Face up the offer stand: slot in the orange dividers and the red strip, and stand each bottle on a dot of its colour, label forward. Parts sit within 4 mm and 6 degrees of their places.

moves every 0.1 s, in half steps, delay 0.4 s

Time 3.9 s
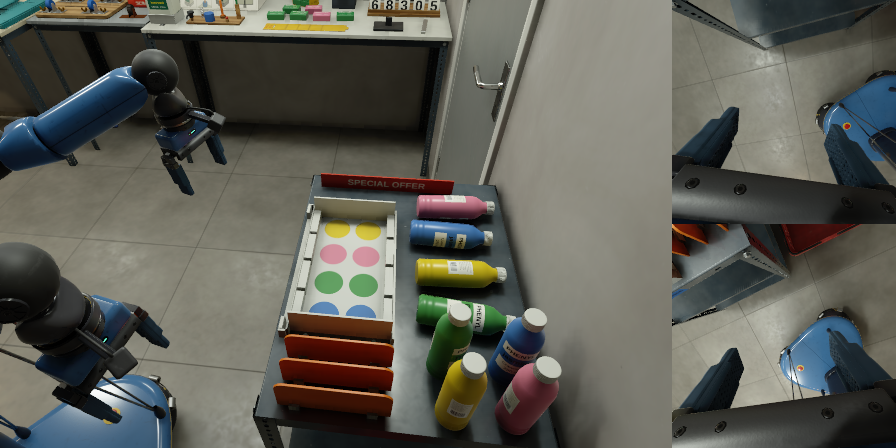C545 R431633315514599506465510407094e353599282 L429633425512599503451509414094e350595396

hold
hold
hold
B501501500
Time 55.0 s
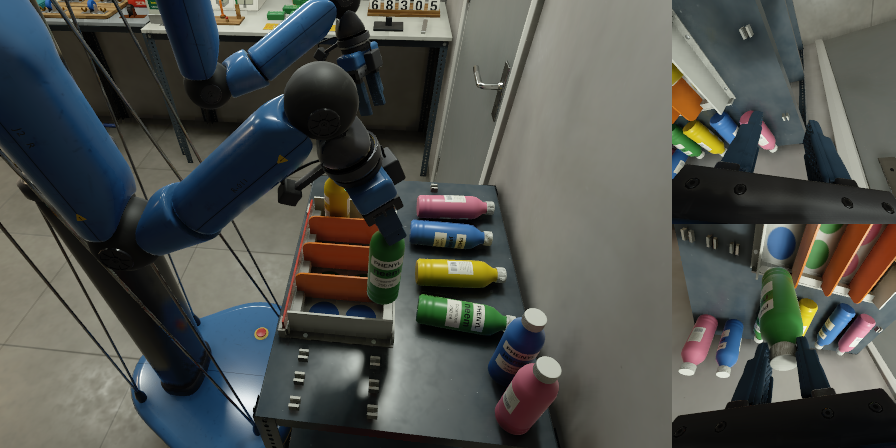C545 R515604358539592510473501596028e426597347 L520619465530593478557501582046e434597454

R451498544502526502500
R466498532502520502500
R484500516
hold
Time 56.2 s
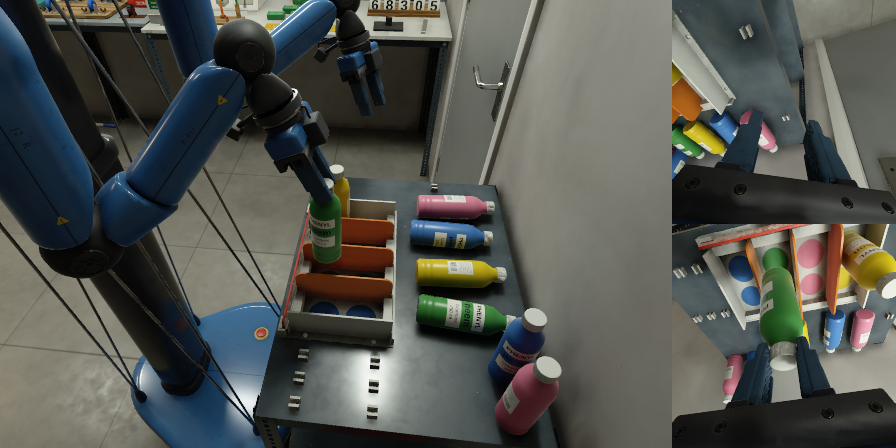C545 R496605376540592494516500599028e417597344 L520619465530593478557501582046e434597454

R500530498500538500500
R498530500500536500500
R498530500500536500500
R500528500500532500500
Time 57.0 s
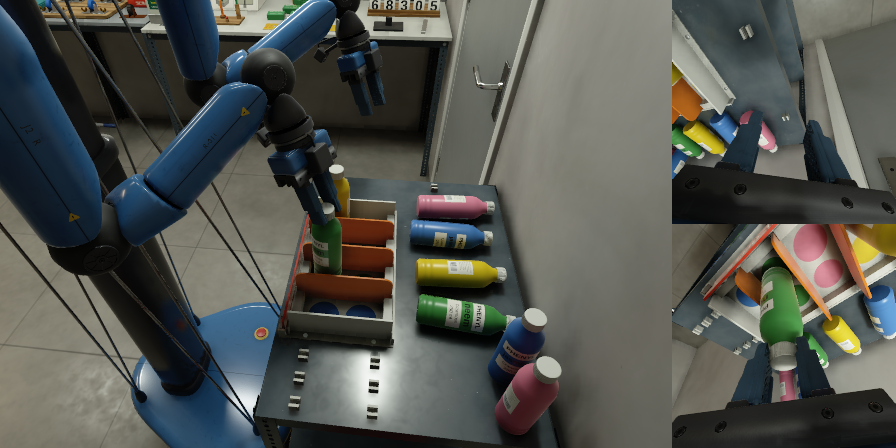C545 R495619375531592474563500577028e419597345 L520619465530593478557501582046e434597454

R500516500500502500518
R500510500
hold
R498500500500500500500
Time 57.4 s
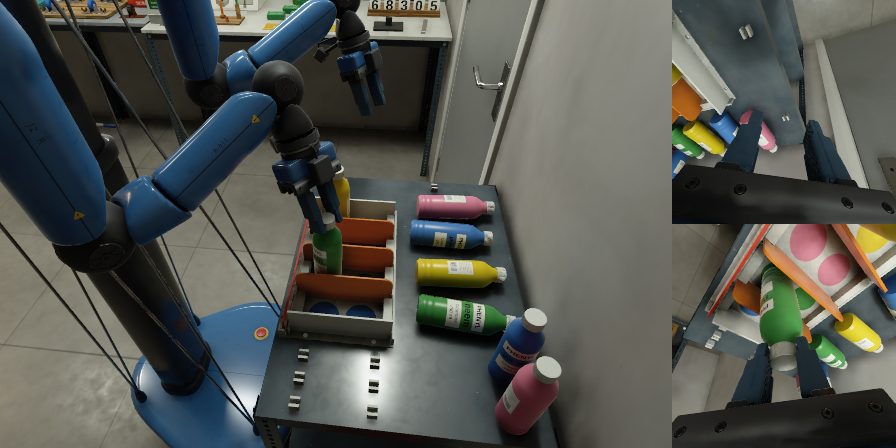C545 R495624375528592471572501570028e420597346 L520619465530593478557501582046e434597454

hold
hold
hold
hold
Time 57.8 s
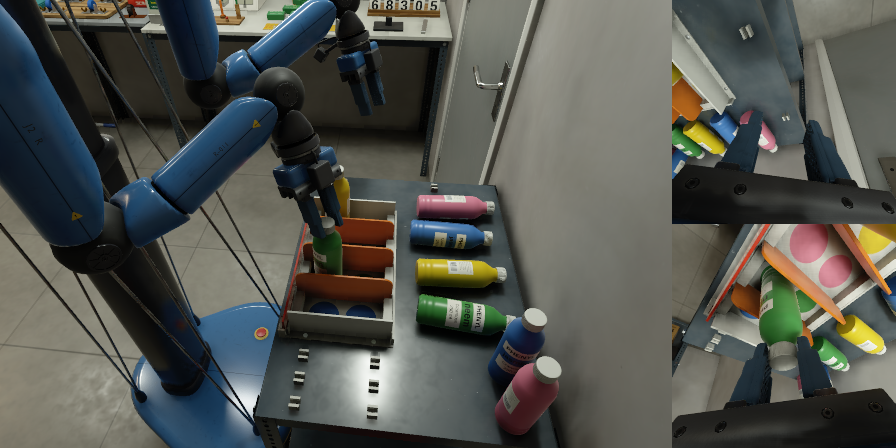C545 R495625375528591471572500570045e419597346 L520619465530593478557501582046e434597454

R500500500502490500500
R500500500502478502500
R500498500502470502500
R502498500502466504500
R500500500502464504500
R500500500502464504500
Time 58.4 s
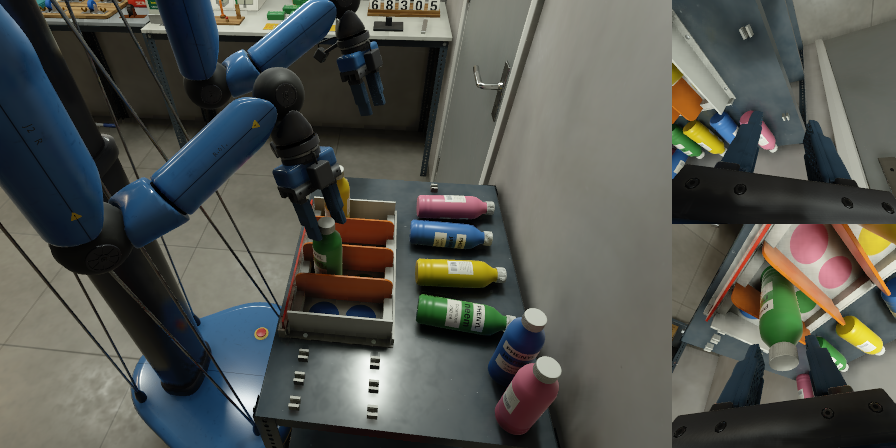C545 R495626375529592473568500573046e418597344 L520619465530593478557501582046e434597454

R500500500500466504500
R500500500500468502489
R500500502500474502500
R500498500500480502500
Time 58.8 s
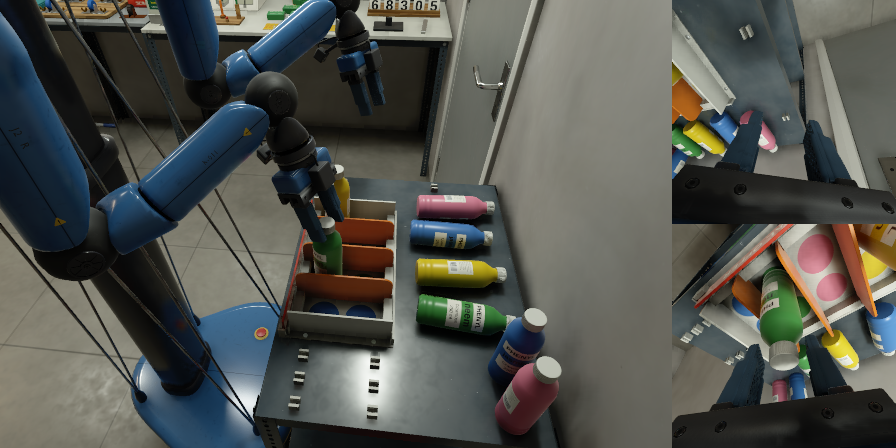C545 R495625375532593483547500588046e414597342 L520619465530593478557501582046e434597454

R500498500
hold
hold
R500500500500500500465
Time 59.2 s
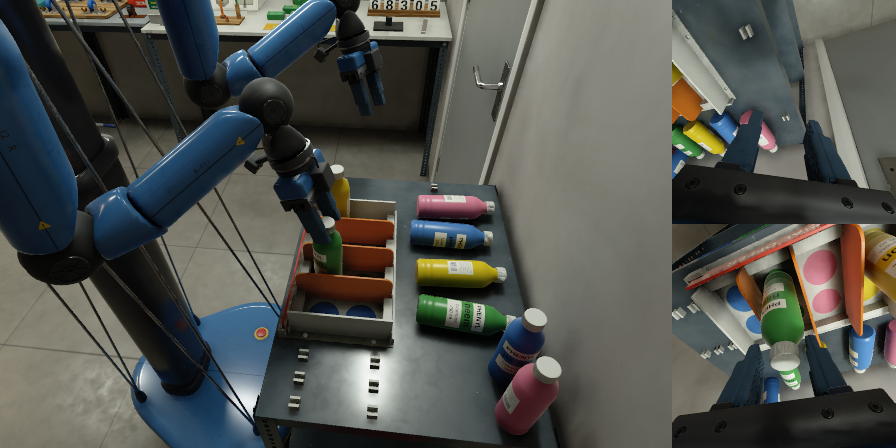C545 R496625376533594490526501597045e412596341 L520619465530593478557501582046e434597454

hold
hold
hold
hold
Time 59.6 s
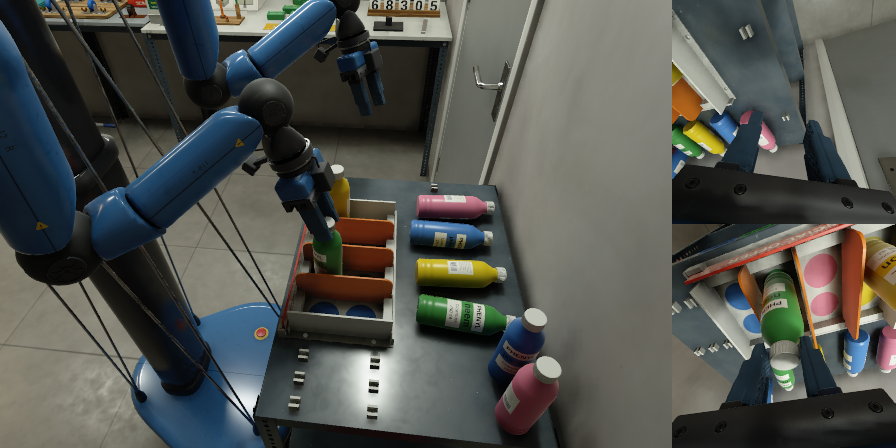C545 R496625376534594491523500597029e412596341 L520619465530593478557501582046e434597454

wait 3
R500502500
hold
hold
R500498498502510500500
R500496498502520500500
R500494498500526500500
R500494500500530500500
R498496502500526500500
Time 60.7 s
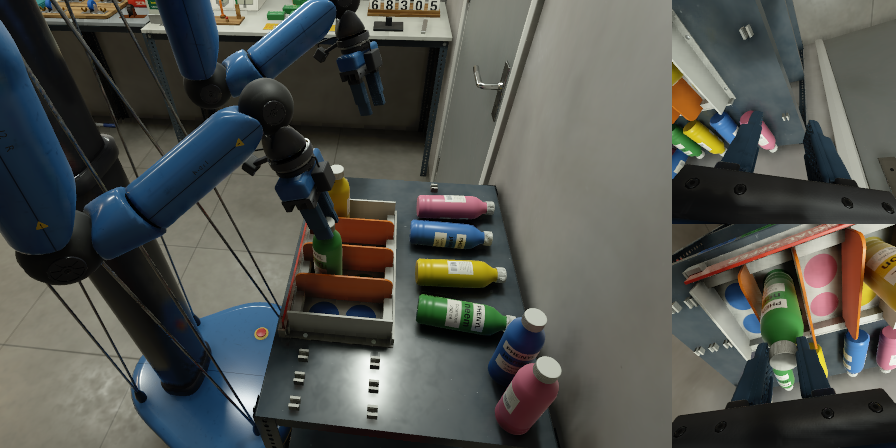C545 R495625375533594491526500596028e412596341 L520619465530593478557501582046e434597454

R498498500500520500500
R498498498500518500500
R500498498500520500500
R500498500500526500500
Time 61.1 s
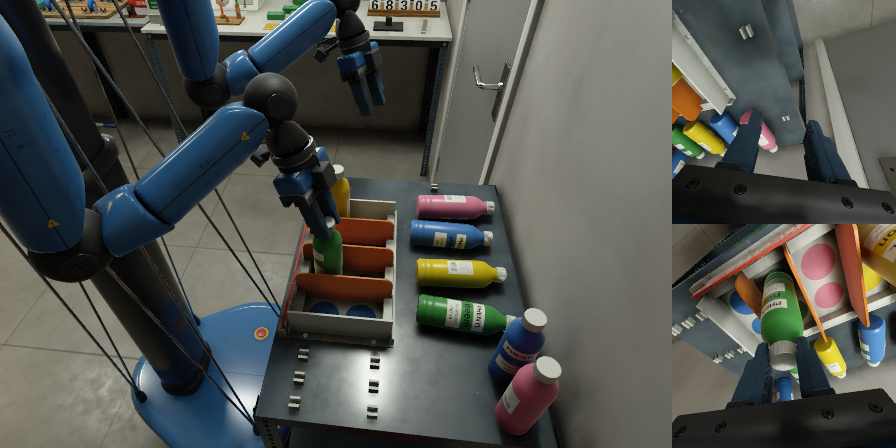C545 R495625375531594484545500589028e415597343 L520619465530593478557501582046e434597454

R498500500500528500500
R498502500500524500500
R500504500500516500518
R498502500500508500500
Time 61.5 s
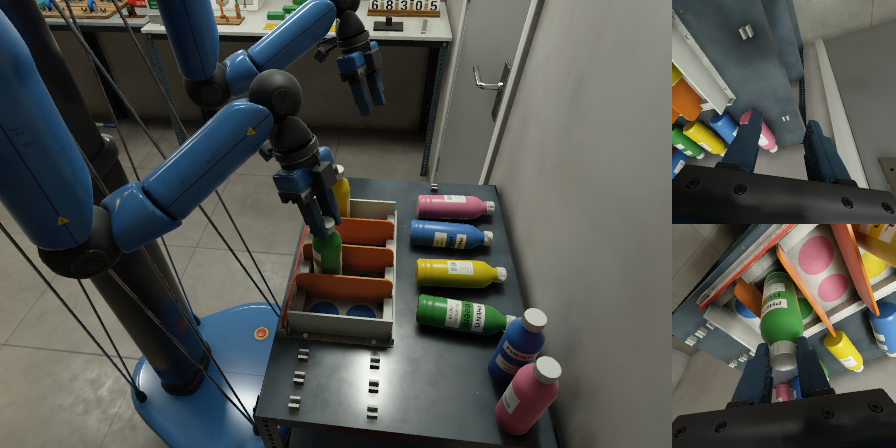C545 R495625375527594479559500580028e417597344 L520619465530593478557501582046e434597454

R498502498
hold
hold
hold
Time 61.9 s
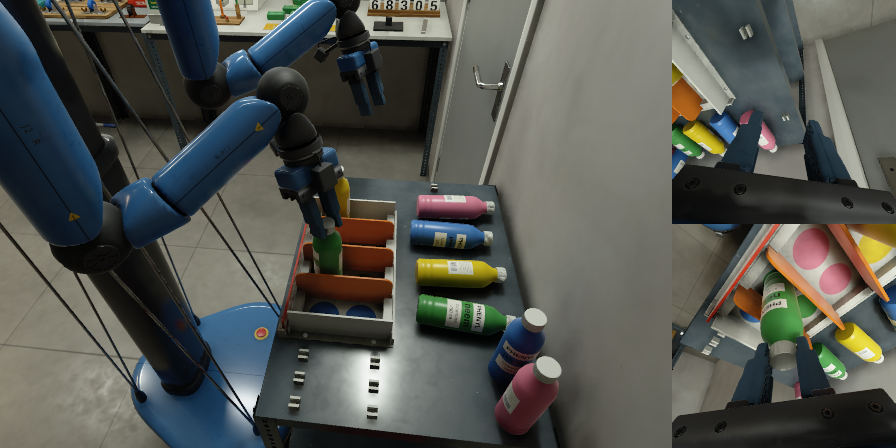C545 R495625375525594476569500572030e419597346 L520619465530593478557501582046e434597454

R506480497500490498500
R515462490500478498500
R531464476500470498500
R548474464498466498500
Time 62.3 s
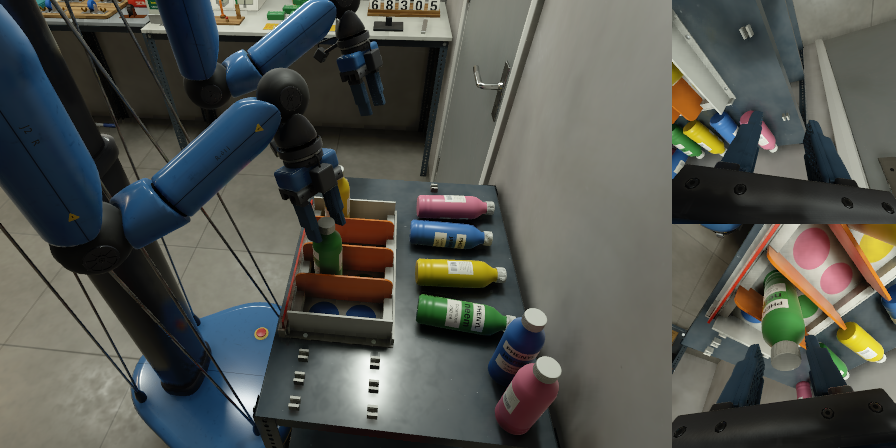C545 R495626375524594476570500572046e419597345 L520619465530593478557501582046e434597454

R561486455498464498500
R568496448500464498500
R570500445500464498500
R570500447498464498500
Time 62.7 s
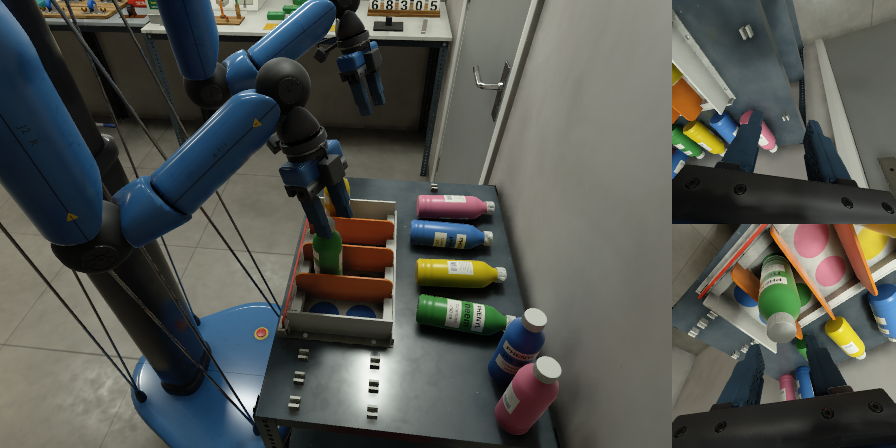C545 R500619371529594481556500583046e420597346 L520619465530593478557501582046e434597454

R568498448498464498500
R568498448500464496500
R568500448500464496500
R568500446500464498500
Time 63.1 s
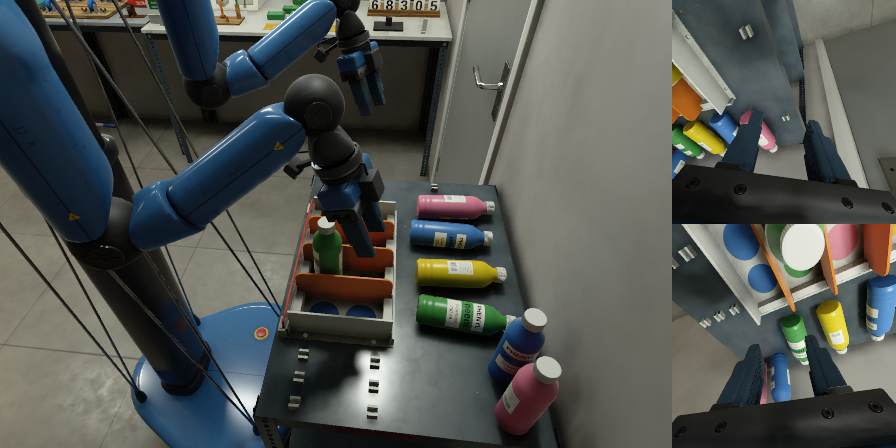C545 R517618359535593490528500596046e426597348 L520619465530593478557501582046e434597454

R568498446500464498500
R568500448500464498500
R566500448498464496500
R566498448500464496500
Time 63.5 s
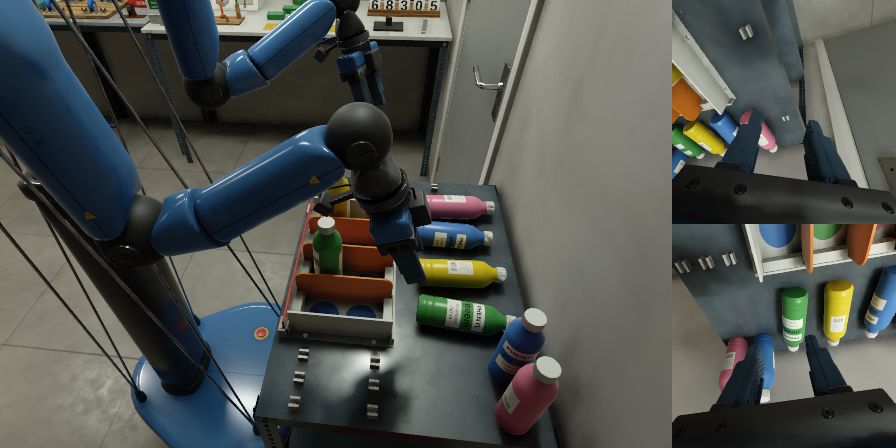C545 R532618347538593500501499600046e437596347 L520619465530593478557501582046e434597454

R566498448500464498500
R564498448500466498500
R549498458500472498500
R535498472500482498500
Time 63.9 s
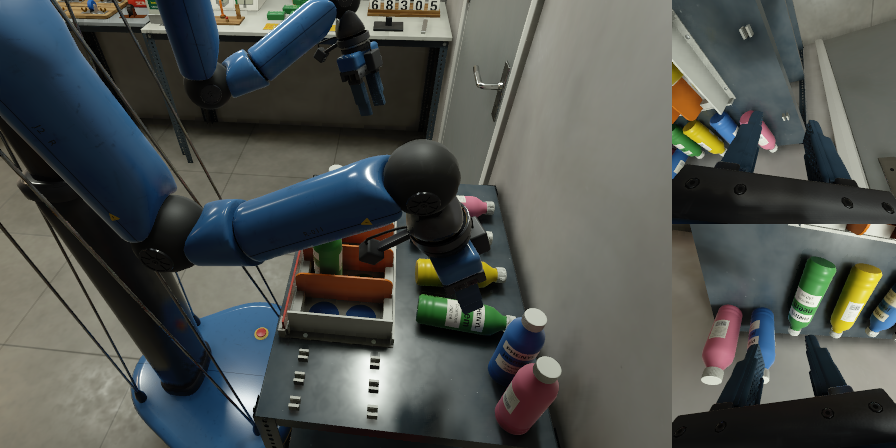C545 R547618335538592511473500596046e451592341 L520619465530593478557501582046e434597454

R516498486500490498500
R504498498
hold
hold
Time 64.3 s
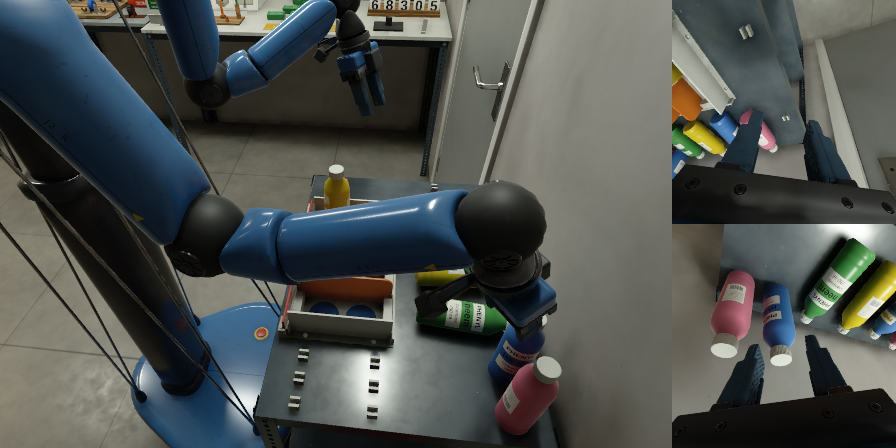C545 R559618326536591519454500589046e463586335 L520619465530593478557501582046e434597454

hold
hold
R513508505500492500500
R523518509500482500500
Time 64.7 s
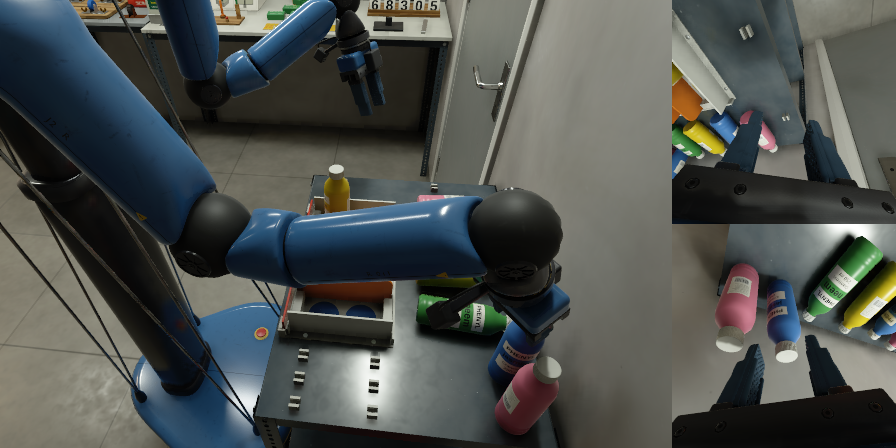C545 R559618326536591519452500588046e464585335 L520619465530593478557501582046e434597454

R528522513500478500500
R528526515500482500487
R526526515500488500500
R520522512500494500500
R509512507
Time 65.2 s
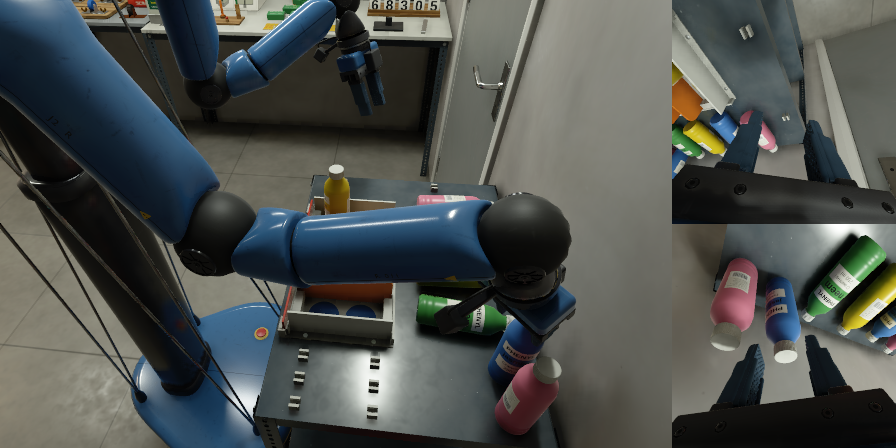C545 R562621327534591523445500583046e468583334 L520619465530593478557501582046e434597454

hold
hold
R500498500500498500467
hold
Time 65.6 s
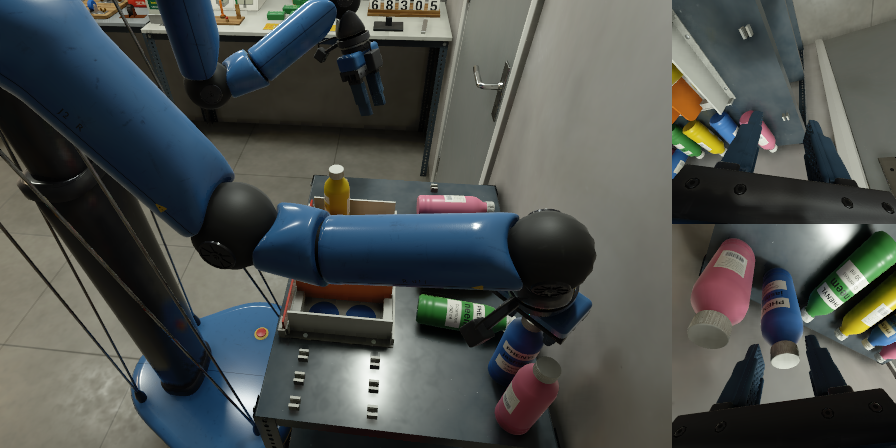C545 R568626330532591525438500579042e471581334 L520619465530593478557501582046e434597454

R500500500500500500500
hold
hold
hold
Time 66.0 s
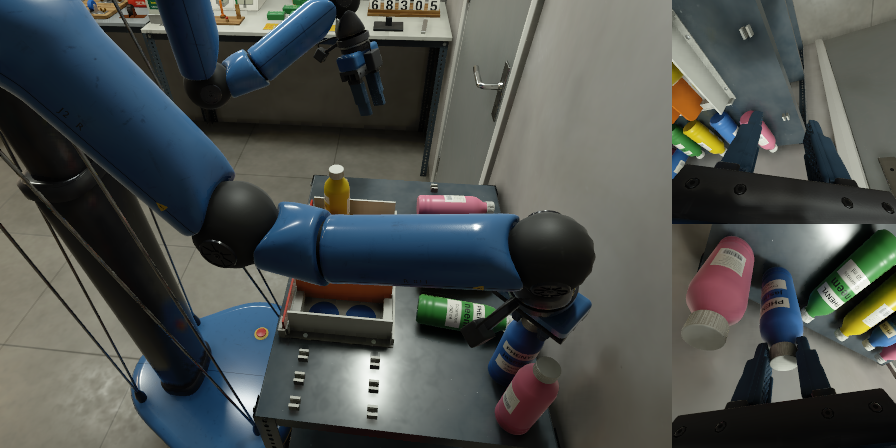C545 R567626330532591525438500578029e471581334 L520619465530593478557501582046e434597454

R500466500500512500500
R498430500500524500500
R489412505500532500500
R469416512500536500500
R444434523500538498500
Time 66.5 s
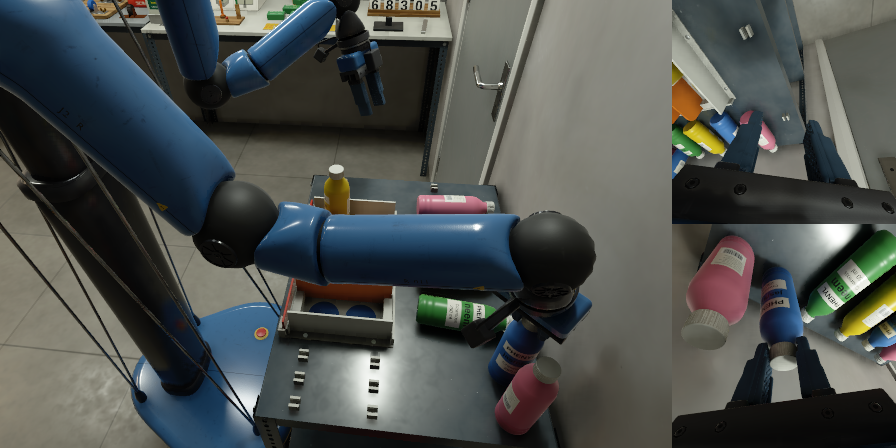C545 R567624330532591524441500580028e471581334 L520619465530593478557501582046e434597454

R423456529500536498500
R407478533500534500500
R402492538500532500500
R398500538500532500500
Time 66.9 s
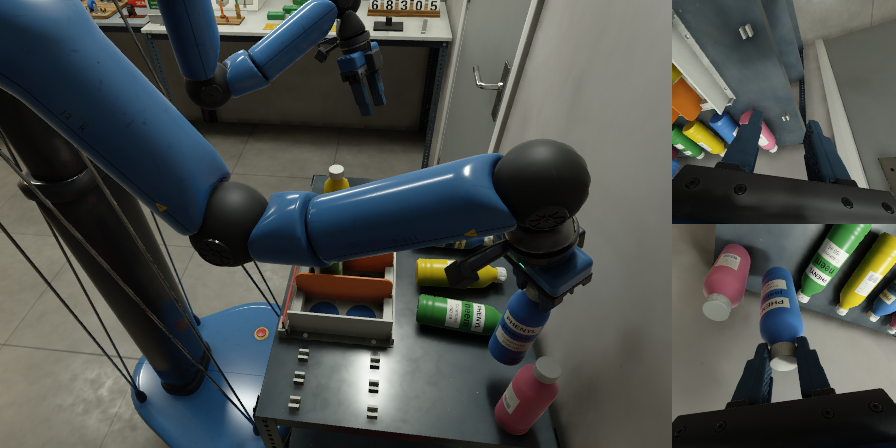C545 R563608331537592516460500592028e469582336 L520619465530593478557501582046e434597454

R398500538502532500500
R398500538502530500500
R396500538500530500500
R396498538500532500500
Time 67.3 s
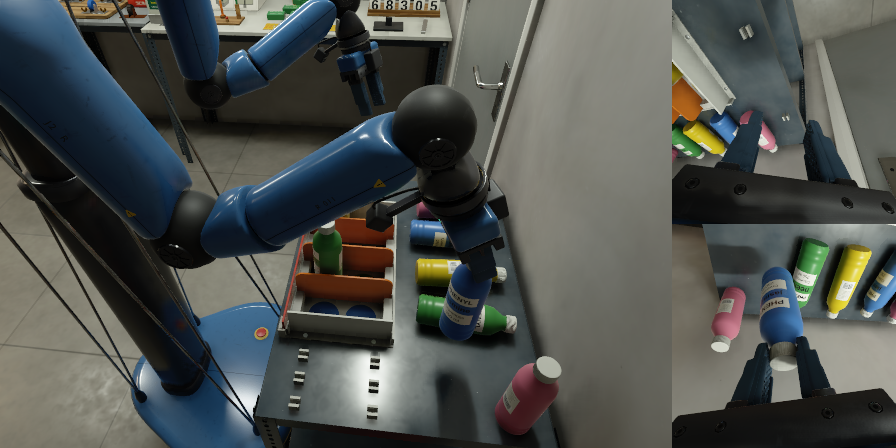C545 R543605339540591505485501599028e453591343 L520619465530593478557501582046e434597454

R396498538500532500500
R396500537500530502500
R402500536502528500500
R419500530502524500500
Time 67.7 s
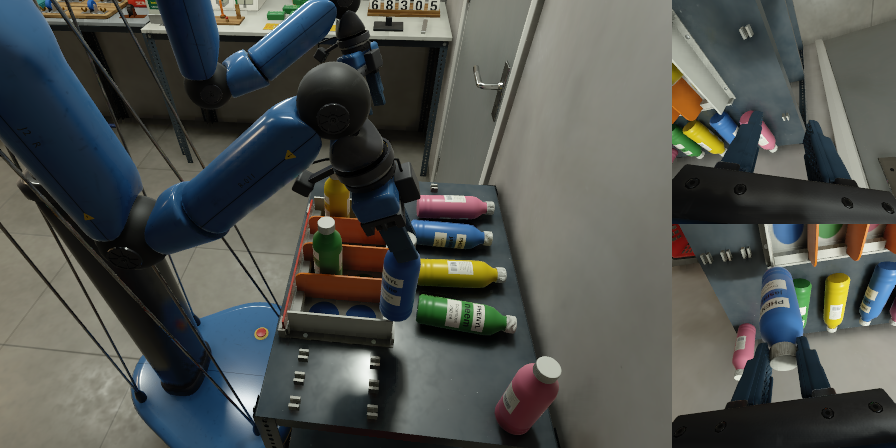C545 R518605348541591495512500599028e428597347 L520619465530593478557501582046e434597454

R440500521500518500500
R469500512500510502500
hold
R502498500500500500500
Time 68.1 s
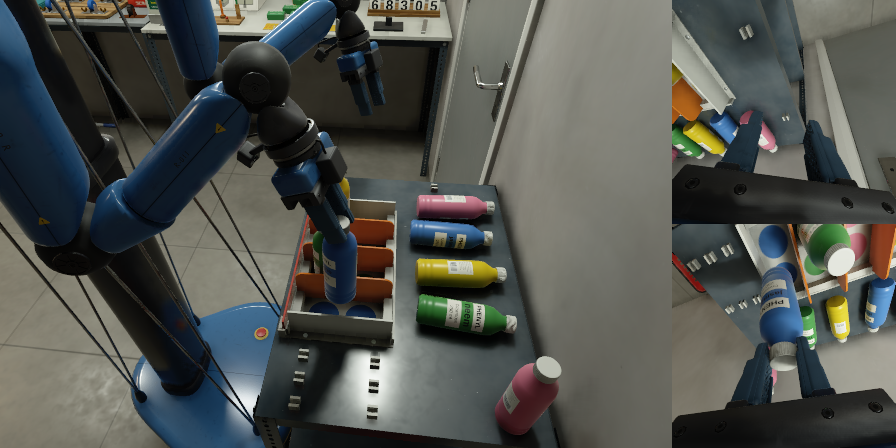C545 R497605356539591487533500594028e412597344 L520619465530593478557501582046e434597454

hold
R498502500500502500500
R498520500500510500500
R498542500500518498500
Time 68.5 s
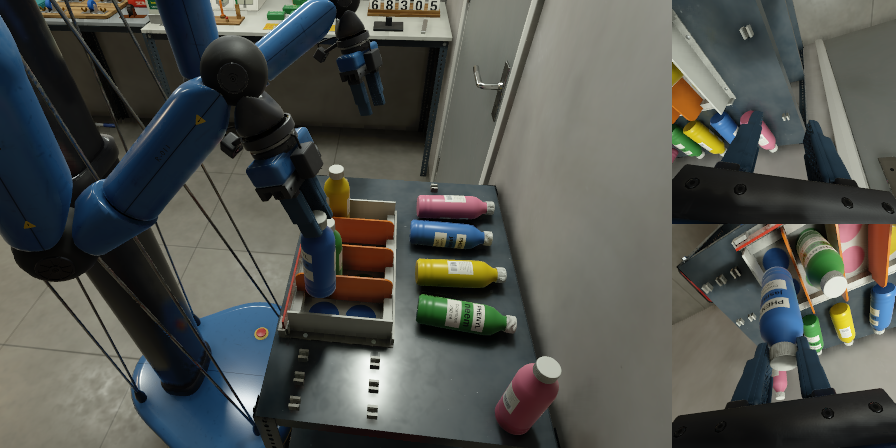C545 R493605357537592485537500593028e410596342 L520619465530593478557501582046e434597454

R498556500500526500500
R498560500500528500500
R500550500500522500500
R500536500500514500500
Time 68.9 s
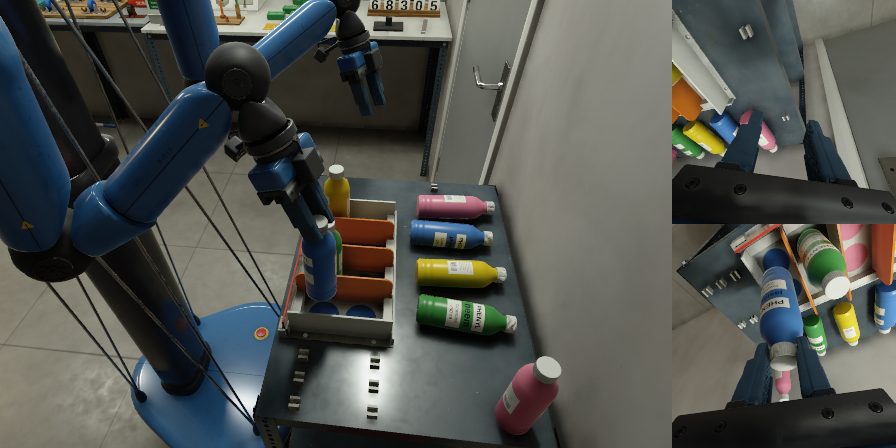C545 R493610357537591482544500590028e408596341 L520619465530593478557501582046e434597454

R500524500502508500500
R498518500500506500500
R498516500
R498516500500500500517
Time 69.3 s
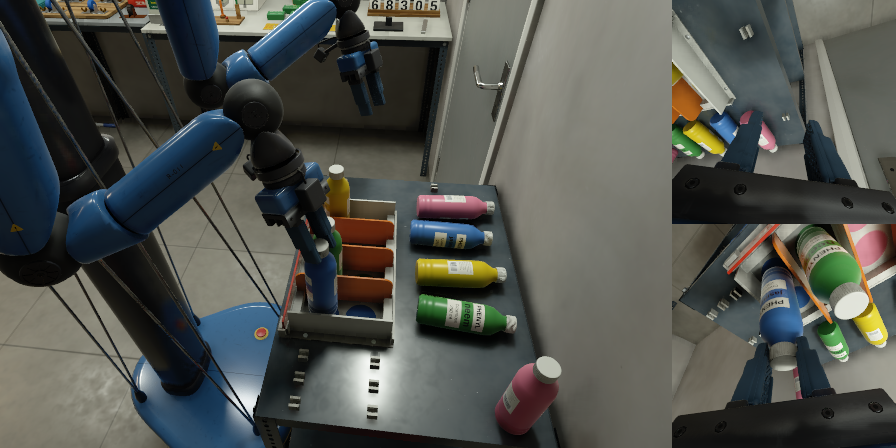C545 R493621357533591476558500581028e406596340 L520619465530593478557501582046e434597454

hold
R500502500
hold
hold
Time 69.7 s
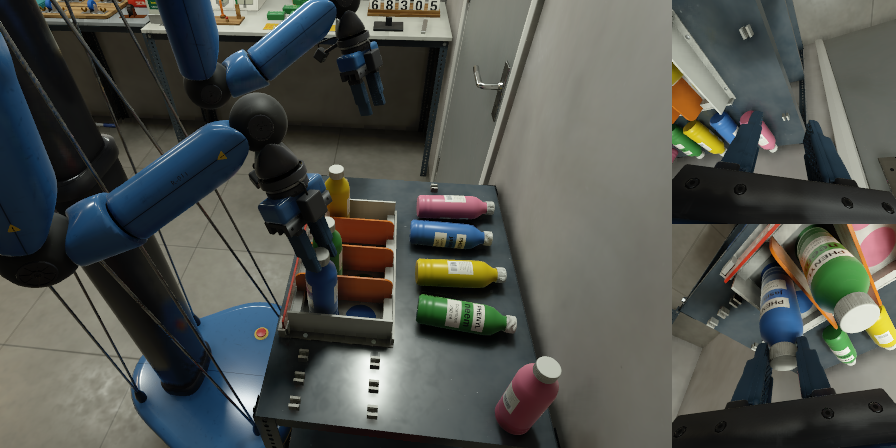C545 R493625357532591475560500580028e405595339 L520619465530593478557501582046e434597454

R500498500
hold
hold
hold
R515474492500508500500
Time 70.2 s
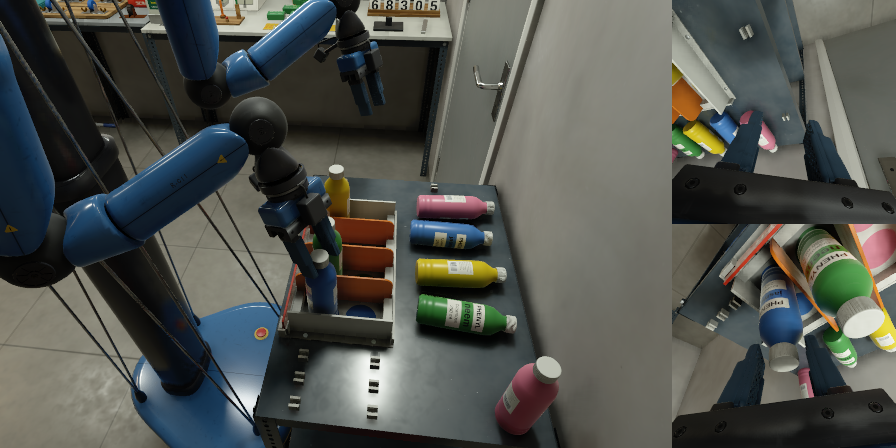C545 R493626357532591476560500580045e405595339 L520619465530593478557501582046e434597454

R532454480498514498500
R559462467498518498500
R581482456498520498500
R591492451498520498500
R591498449498518496500
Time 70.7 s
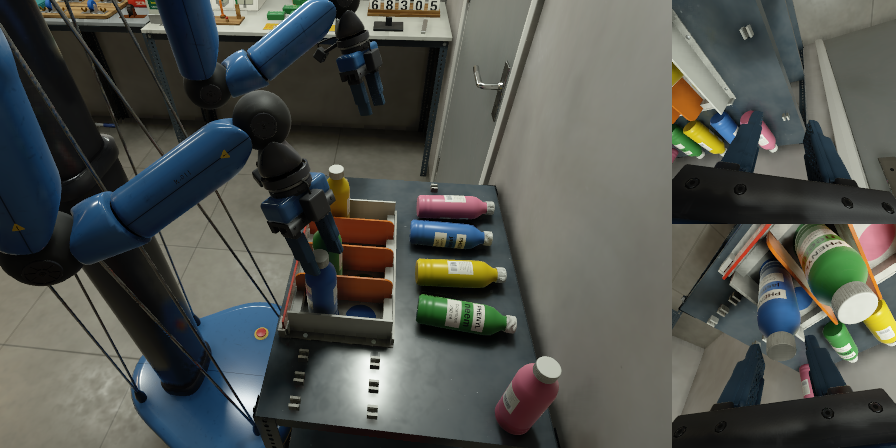C545 R495622356532591474563500577045e407596340 L520619465530593478557501582046e434597454

R591500449496518496500
R589498449496518498500
R589498451498518498500
R591500451498518496500
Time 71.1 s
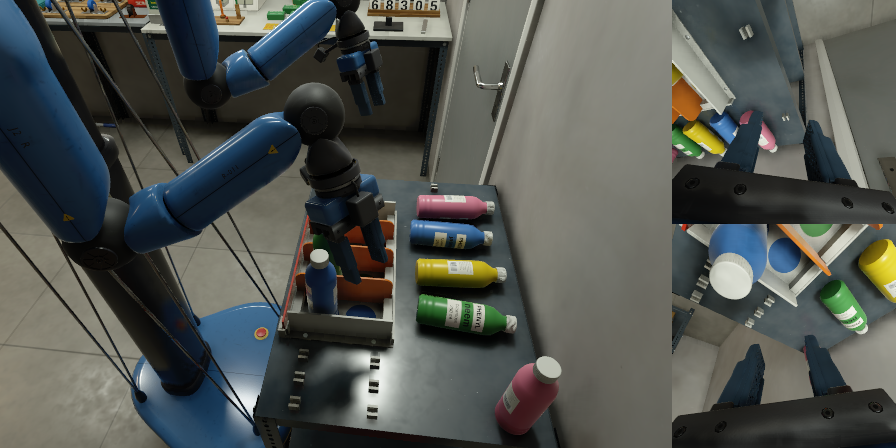C545 R515618345529590468575500566045e427597348 L520619465530593478557501582046e434597454

R591500451496516496500
R591500451496516498500
R589500451498518498500
R585500454498518498500
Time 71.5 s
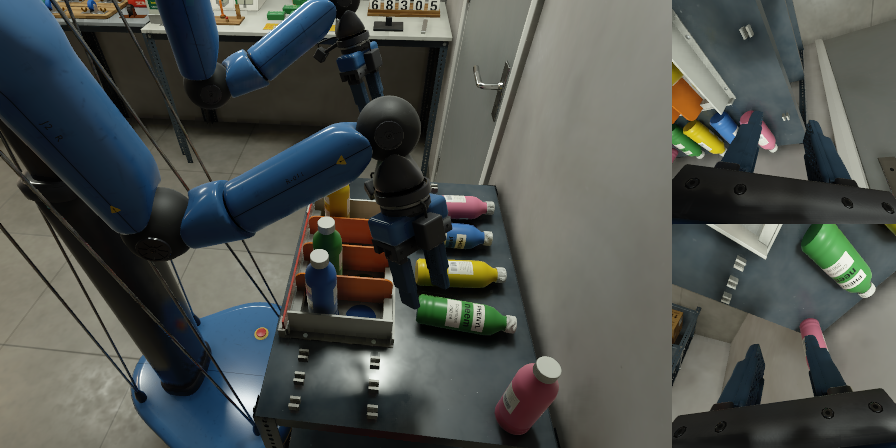C545 R535618333525589462583500555045e446593349 L520619465530593478557501582046e434597454

R568500464498512498500
R549498474498508498500
R525498487
R506498497500502498500
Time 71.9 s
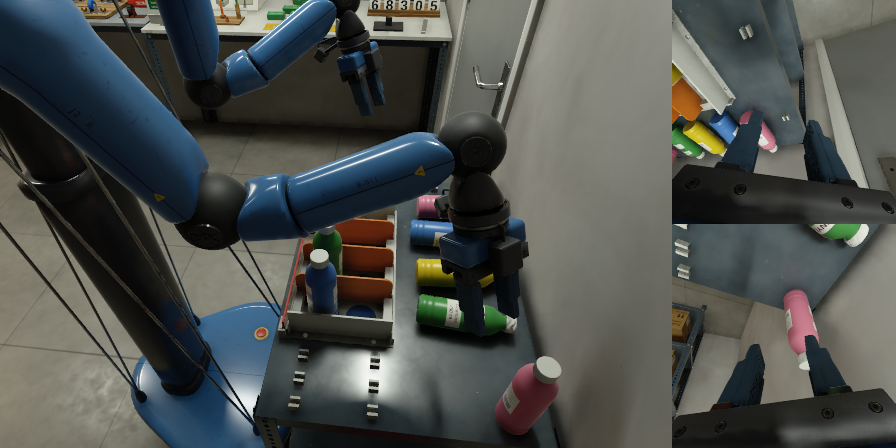C545 R552618324521588458589501545045e460588348 L520619465530593478557501582046e434597454

R498500502
hold
hold
hold
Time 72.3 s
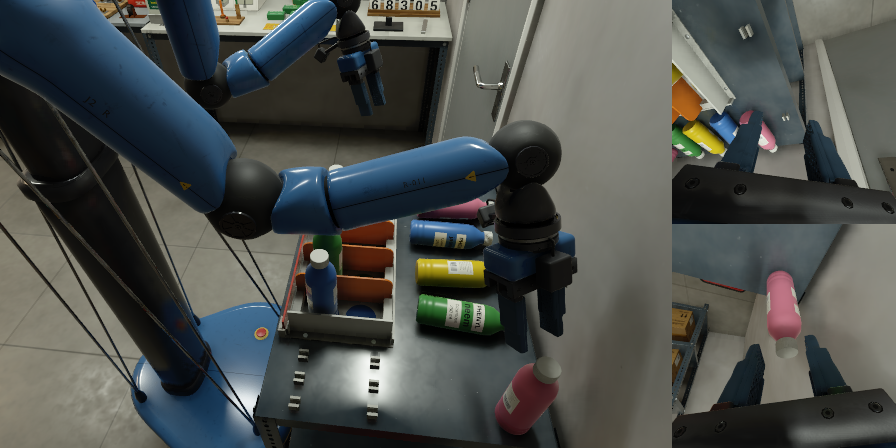C545 R561618319518588456592501540045e472581346 L520619465530593478557501582046e434597454

R508512485
R515524470
R514526468
R511524473500500500487
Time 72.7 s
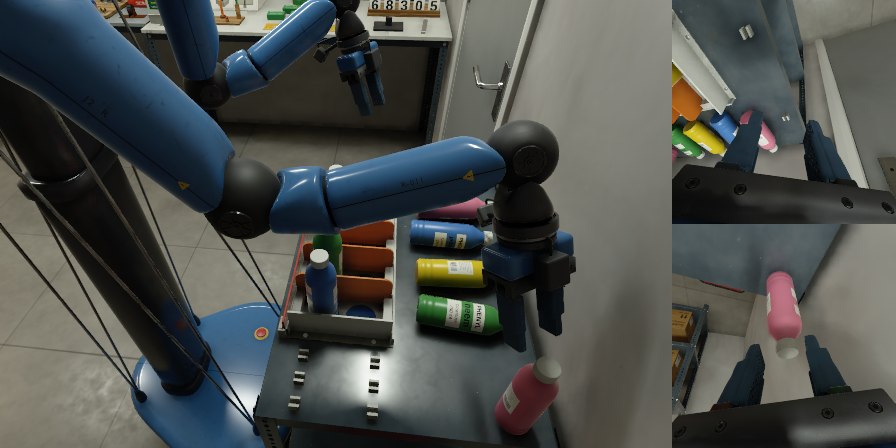C545 R561618319519588456592500539045e471582346 L520619465530593478557501582046e434597454

R509522477
R508518483
R505510491
hold
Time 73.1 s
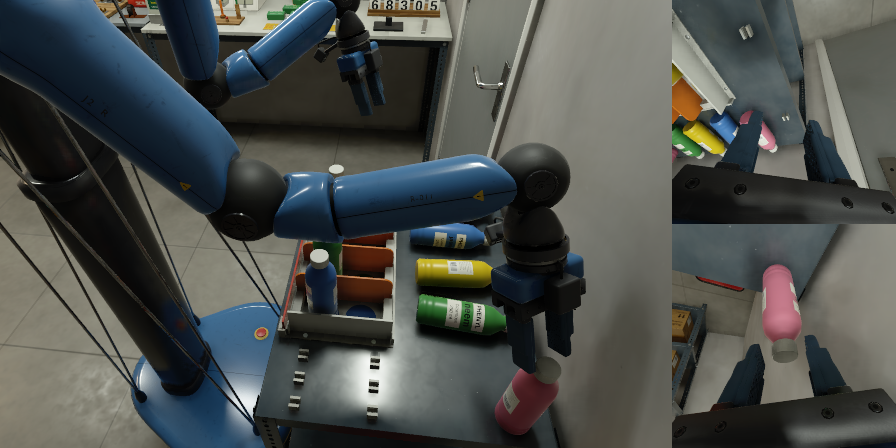C545 R564623313518588456592501539045e474580343 L520619465530593478557501582046e434597454

hold
R498500500500500500463
hold
hold
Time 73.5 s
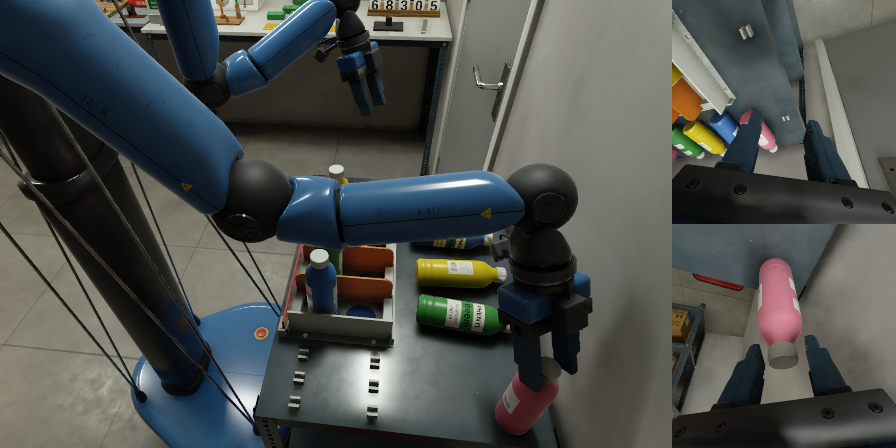C545 R565626310519588456592500539044e475579342 L520619465530593478557501582046e434597454

hold
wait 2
R500482500500486500500
R500462500500474500500
R502446502500468498500
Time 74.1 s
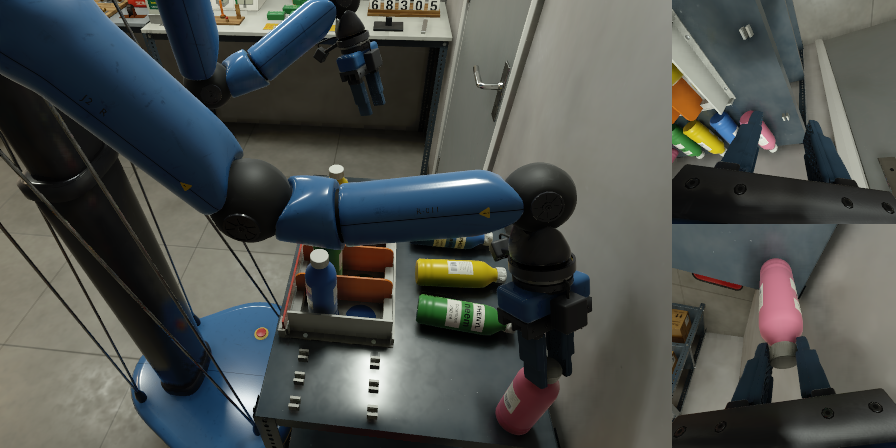C545 R565626311519588455592500539028e475579343 L520619465530593478557501582046e434597454

R499440506500464500500
R493444511500462500500
R491450513498462498500
R486460520498462498500
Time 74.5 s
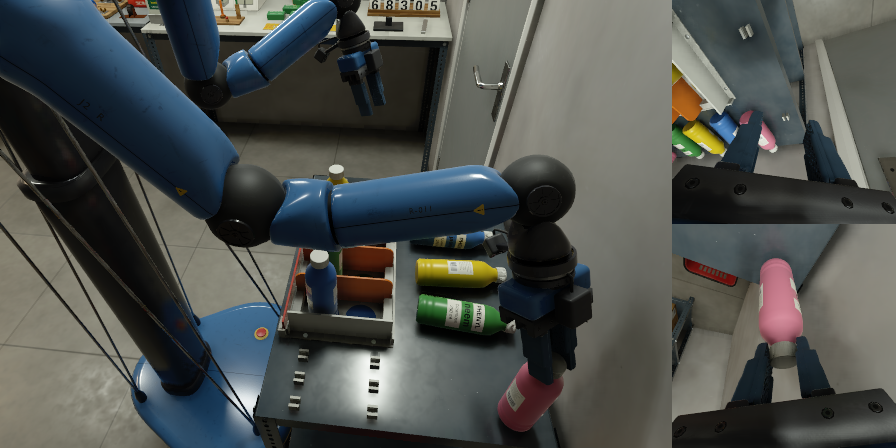C545 R566619311526588460584500554028e472581342 L520619465530593478557501582046e434597454

R483466526500462500500
R478476533500462500500
R474480539500462500500
R469488546500462500500
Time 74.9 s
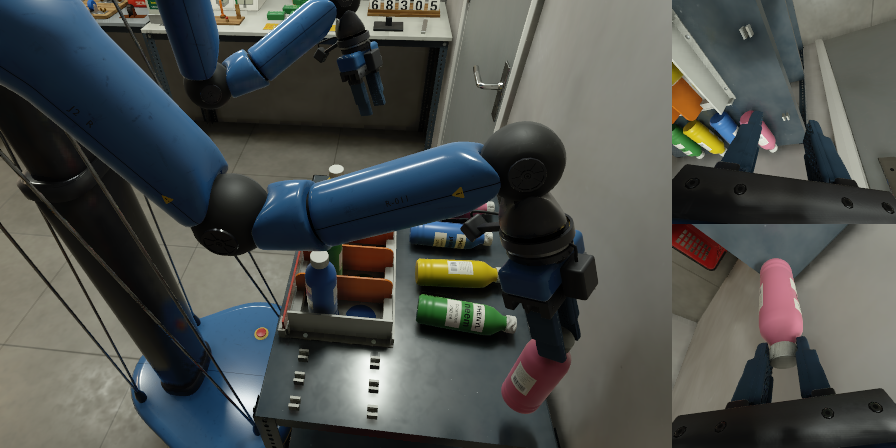C545 R564609314537587468565500576028e467584341 L520619465530593478557501582046e434597454

R466492550500462500500
R462498553500462500500
R462498553500462500500
R462498553500462500500
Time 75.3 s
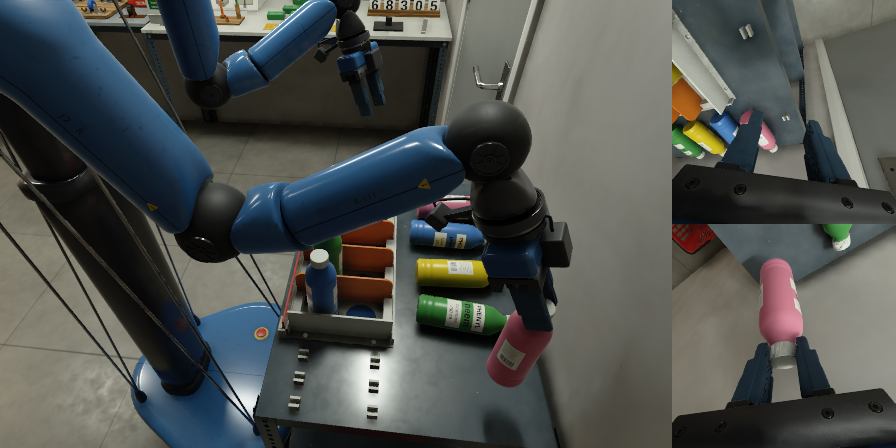C545 R558605322544588481540500592028e460588342 L520619465530593478557501582046e434597454

R462498555500462500500
R460500555500462500500
R460500555500462500500
R460498553500462500500
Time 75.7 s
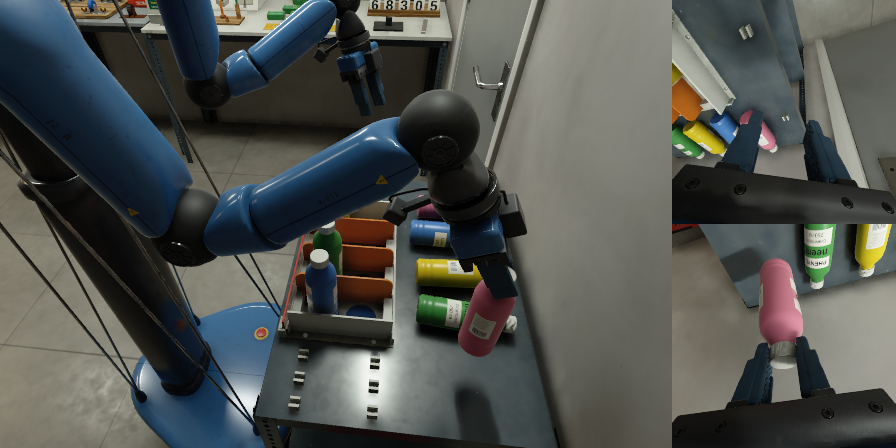C545 R550604334548588494512500599028e452592344 L520619465530593478557501582046e434597454

R460498553500462500500
R462498555500462500500
R462498555500462500500
R460498553500462500500
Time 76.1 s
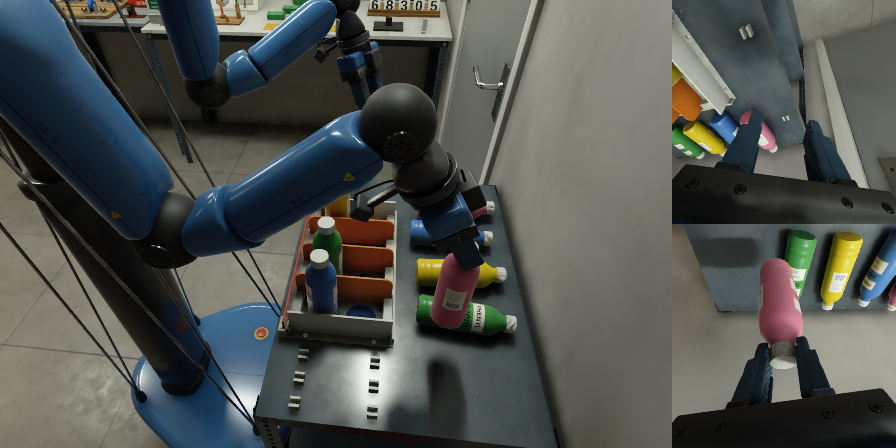C545 R541605346548588508483500598028e444594345 L520619465530593478557501582046e434597454

R460500553500462500500
R460498553500462500500
R460498553502462502500
R460498553500462500500
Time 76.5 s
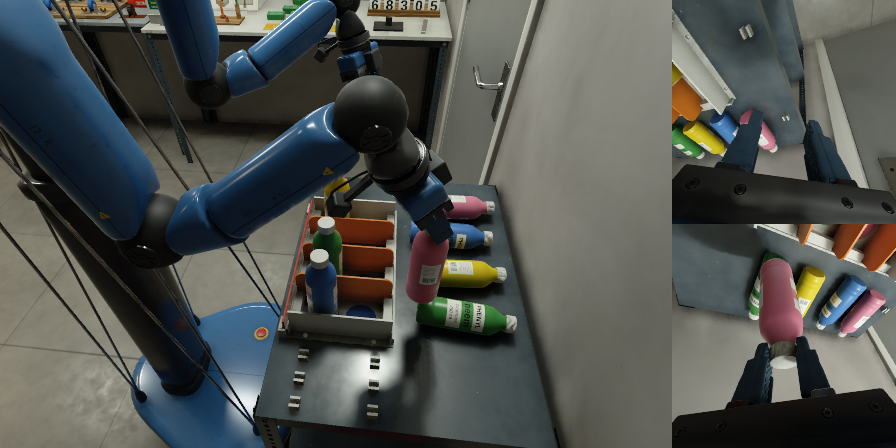C545 R533605358543588521455501589028e439595346 L520619465530593478557501582046e434597454

R460498553500462500500
R460498553500462500500
R460498553500462500500
R460498553500462500500
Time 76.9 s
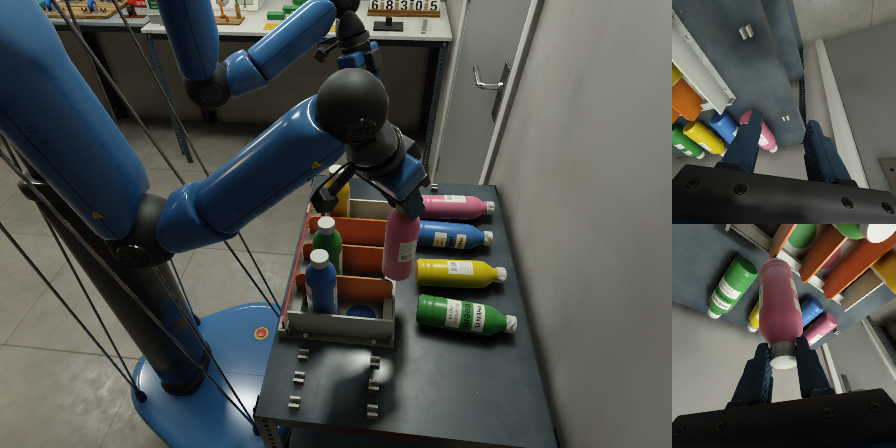C545 R524605370535588533431500572028e436596347 L520619465530593478557501582046e434597454

R460498553502462500500
R460498553502462500500
R462498551500464500500
R469498542500470500500
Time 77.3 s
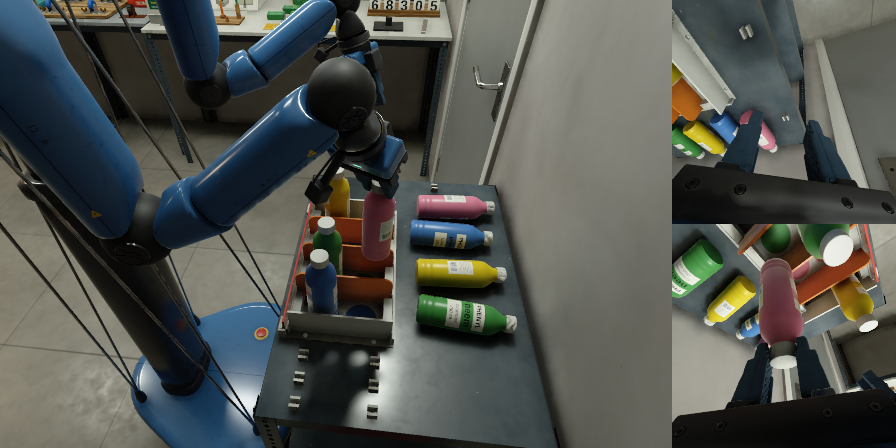C545 R515605382524588541413500550028e434596348 L520619465530593478557501582046e434597454

R477498529500478500500
R488496516500488500500
hold
hold
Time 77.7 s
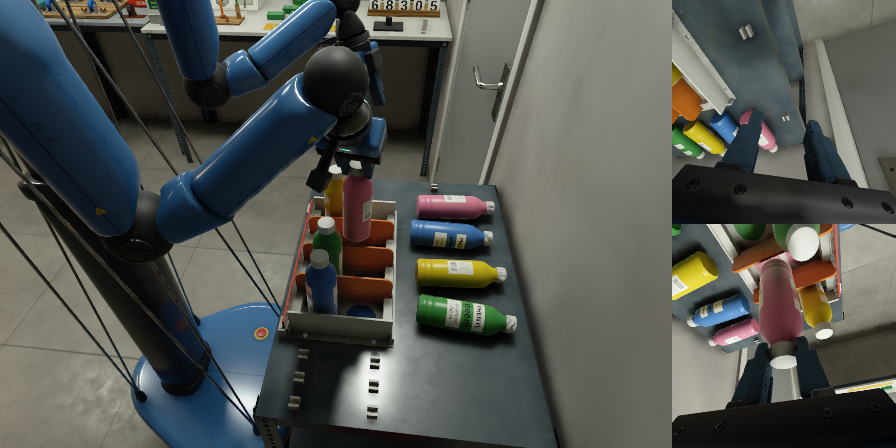C545 R507605392512588546403500525028e434596350 L520619465530593478557501582046e434597454

hold
R492512501502490500500
R484528502502478500500
R478538503500472500500
R476542501500468500500
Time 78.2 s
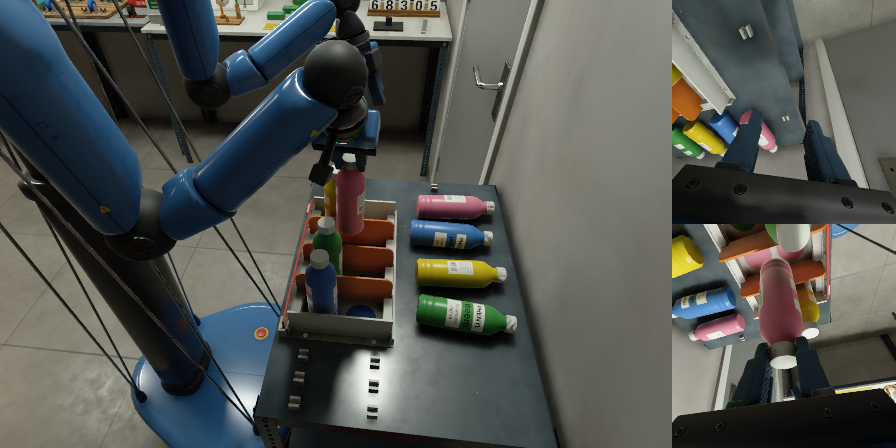C545 R506605394510588547402500520028e434596350 L520619465530593478557501582046e434597454

R474542501500466500500
R476540503500468500500
R480534502500474500500
R486528502500480500500
